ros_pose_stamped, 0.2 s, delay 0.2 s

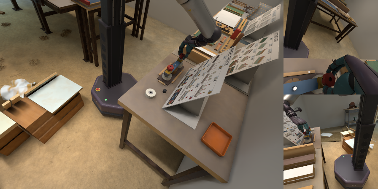R 446 178 922, 1 1 -100, -92 40 0, 31, tips 15 23 124, 24 68 126, 6 69 125, -10 43 56, -22 42 51. Base. Camera 794 -558 1412, -39 49 -78, 62 76 17
pose: {position: {x: 0.4460, y: 0.1775, z: 0.9222}, orientation: {x: -0.546, y: 0.837, z: 0.001, w: 0.004}}
gripper: {position: 0.0307}
thumb: {thumb_x: 0.0155, thumb_y: 0.0228, thumb_z: 0.1241}
index: {index_x: 0.0242, index_y: 0.0680, index_z: 0.1257}
middle: {middle_x: 0.0063, middle_y: 0.0689, middle_z: 0.1255}
ring: {ring_x: -0.0098, ring_y: 0.0430, ring_z: 0.0557}
little: {little_x: -0.0218, little_y: 0.0415, little_z: 0.0510}
base: {forward: 0.0000, left: 0.0000, turn_left: 0.000}

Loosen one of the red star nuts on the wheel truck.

pose: {position: {x: 0.4467, y: 0.1784, z: 0.9235}, orientation: {x: -0.884, y: 0.468, z: 0.001, w: -0.002}}
gripper: {position: 0.0158}
thumb: {thumb_x: 0.0176, thumb_y: 0.0462, thumb_z: 0.1174}
index: {index_x: 0.0223, index_y: 0.0562, index_z: 0.1225}
middle: {middle_x: 0.0060, middle_y: 0.0572, middle_z: 0.1214}
ring: {ring_x: -0.0100, ring_y: 0.0428, ring_z: 0.0558}
little: {little_x: -0.0211, little_y: 0.0407, little_z: 0.0520}
base: {forward: 0.0000, left: -0.0001, turn_left: 0.000}
